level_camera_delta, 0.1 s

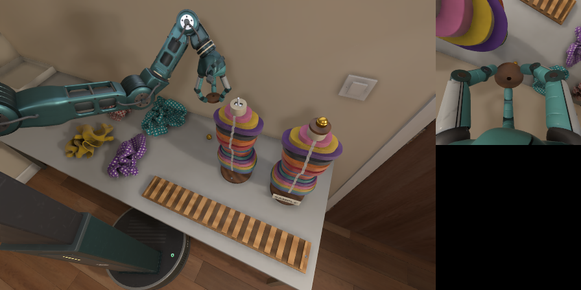R -46 526 589, -1 99 -12, -86 5 51, 50, tips 0 -32 152, 29 17 152, -30 18 152. Base. Camera 1692, -5 82 57, 100 6 0

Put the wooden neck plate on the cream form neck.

R520455475499495502486t500508498i489494496m511494497 B500500500
